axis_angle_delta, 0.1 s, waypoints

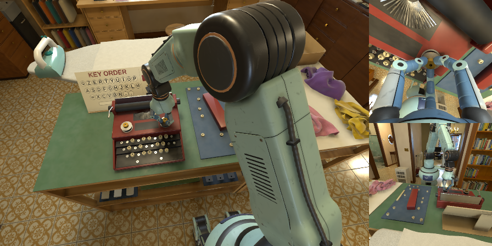R 465 228 925, -1 0 -100, 5 -100 0, 15, tips 0 -15 146, 14 7 146, -14 8 145. Base. Head -8 56. Camera 43 201 1515, 55 -8 -83, -14 -99 0

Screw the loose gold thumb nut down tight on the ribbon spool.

position: 0.0 0.0 0.1; rotation: -0.01 0.00 -1.00 36.5; gripper: 0.1; thumb: 0.0 1.4 -0.7; index: -1.8 -0.8 -1.0; middle: 1.6 -1.1 -1.0
base: -0.1 0.0 0.0
head: 0.0 -0.1
